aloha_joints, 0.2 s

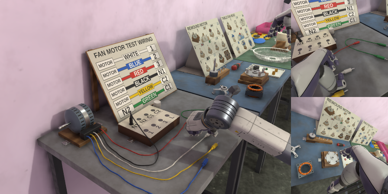R joints 101 15 -86 104 -116 93 -92, 519 43 1073, 0 0 -100, 100 0 0, 96, tips 15 -12 123, 21 106 124, 4 106 125, -13 107 122, -28 104 102. L joints -26 17 66 112 69 -83 -6, 272 530 830, 23 -44 -87, -88 -48 0, 13, tips 17 -27 107, 17 -67 108, 7 -43 74, -10 -40 66, -22 -39 60. Torso joints 680. Camera -381 954 1326, 86 -27 -43, -30 -95 0
[-0.448, 0.290, 1.143, 1.955, 1.197, -1.440, -0.096, 0.14, 0.017, -0.027, 0.107, 0.017, -0.067, 0.108, 0.007, -0.043, 0.074, -0.010, -0.040, 0.066, -0.022, -0.039, 0.060, 1.755, 0.253, -1.502, 1.820, -2.016, 1.629, -1.603, 1.00, 0.015, -0.012, 0.123, 0.021, 0.106, 0.124, 0.004, 0.106, 0.125, -0.013, 0.107, 0.122, -0.028, 0.104, 0.102, 0.680]

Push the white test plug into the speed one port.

[-0.440, 0.252, 1.103, 1.974, 1.161, -1.410, -0.099, 0.14, 0.016, -0.026, 0.106, 0.017, -0.067, 0.108, 0.007, -0.044, 0.074, -0.010, -0.041, 0.066, -0.022, -0.039, 0.060, 1.755, 0.253, -1.502, 1.820, -2.016, 1.629, -1.603, 1.00, 0.015, -0.012, 0.123, 0.021, 0.106, 0.124, 0.004, 0.106, 0.125, -0.013, 0.107, 0.122, -0.028, 0.104, 0.102, 0.680]
